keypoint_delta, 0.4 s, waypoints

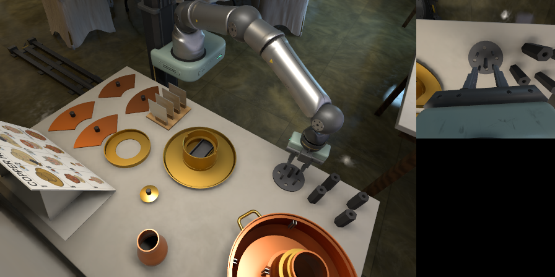R 329 671 419, 0 100 0, 89 0 -46, 36. Base. Camera 1456, 5 79 61, 100 -6 0

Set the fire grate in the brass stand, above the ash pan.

R501529500500500500500500501
